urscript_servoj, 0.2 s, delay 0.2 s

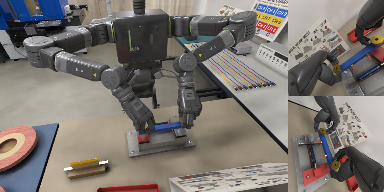R joints 97 39 -103 103 77 -47 29, 498 -77 160, -1 -1 -100, 74 67 -1, 37, tips 15 21 124, 24 73 125, 6 73 125, -10 41 63, -21 39 57. L joints 104 31 -111 108 59 -66 85, 498 85 160, -1 1 -100, -100 4 1, 37, tips 15 -21 124, 23 -73 125, 6 -73 125, -10 -39 64, -21 -39 59. Torso joints 377. Base. Camera 895 -127 638, -77 11 -63, 17 98 -3
servoj([1.6986, 0.6765, -1.8008, 1.7923, 1.3391, -0.8221, 0.5003]) # right
rq_move(157) # right
set_thumb([0.015, 0.021, 0.124]) # right
set_index([0.024, 0.073, 0.125]) # right
set_middle([0.006, 0.073, 0.125]) # right
set_ring([-0.010, 0.041, 0.063]) # right
set_little([-0.021, 0.039, 0.057]) # right
servoj([1.8140, 0.5479, -1.9344, 1.8922, 1.0281, -1.1537, 1.4816]) # left
rq_move(156) # left
set_thumb([0.015, -0.021, 0.124]) # left
set_index([0.023, -0.073, 0.125]) # left
set_middle([0.006, -0.073, 0.125]) # left
set_ring([-0.010, -0.039, 0.064]) # left
set_little([-0.021, -0.039, 0.059]) # left
set_torso([0.377])
set_base([0.000, 0.000, 0.0000])

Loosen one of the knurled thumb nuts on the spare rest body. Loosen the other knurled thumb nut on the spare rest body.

servoj([1.7191, 0.5579, -1.8129, 1.8817, 0.9930, -1.2099, 1.4043]) # right
rq_move(154) # right
set_middle([0.006, 0.072, 0.125]) # right
set_ring([-0.010, 0.041, 0.066]) # right
set_little([-0.021, 0.039, 0.059]) # right
servoj([1.8354, 0.6658, -1.9822, 1.8101, 1.3697, -0.7127, 0.5866]) # left
rq_move(157) # left
set_middle([0.006, -0.072, 0.125]) # left
set_ring([-0.010, -0.040, 0.065]) # left
set_little([-0.021, -0.039, 0.060]) # left
set_torso([0.376])
